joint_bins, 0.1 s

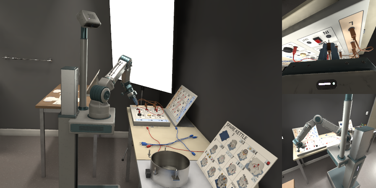R joints -56 53 23 86 -63 63 130, 371 513 87, 54 -18 -83, 32 95 0, 11. Torso joints 559. Base. Camera 170 -1601 683, 11 97 -23, 99 -9 7

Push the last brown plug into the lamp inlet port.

128 128 128 128 128 128 128 0 128 128 128 128
